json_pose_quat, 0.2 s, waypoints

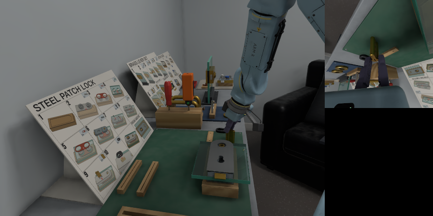R 480 -32 54, 38 -2 -93, 6 100 0, 16. Base. Camera 122 612 403, 68 -65 -34, -71 -70 -8
{"arm": {"position": [0.480, -0.032, 0.054], "rotation": [0.191, 0.028, 0.981, -0.005], "gripper": 0.016}, "base": [0.000, 0.000, 0.000]}

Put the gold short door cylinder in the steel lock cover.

{"arm": {"position": [0.479, -0.031, 0.061], "rotation": [0.189, 0.023, 0.982, -0.004], "gripper": 0.000}}
